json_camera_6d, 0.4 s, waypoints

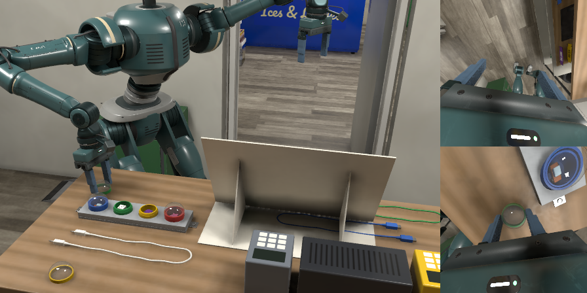R -337 108 1348, 12 92 37, -46 38 -80, 49. L 298 -294 1530, -1 90 43, -73 29 -62, 110. Base. Camera 1492, 1 -90 -43
{"right": {"position": [-0.337, 0.108, 1.348], "rotation": [0.880, 0.074, -0.469, -0.460, 0.377, -0.804], "gripper": 0.049}, "left": {"position": [0.298, -0.294, 1.530], "rotation": [0.688, 0.320, -0.651, -0.726, 0.293, -0.623], "gripper": 0.110}, "base": [0.000, 0.000, 0.000]}

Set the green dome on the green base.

{"right": {"position": [-0.337, 0.114, 1.351], "rotation": [0.880, 0.075, -0.470, -0.461, 0.376, -0.804], "gripper": 0.064}, "left": {"position": [0.298, -0.294, 1.530], "rotation": [0.688, 0.320, -0.651, -0.725, 0.293, -0.623], "gripper": 0.110}, "base": [0.000, 0.000, 0.000]}
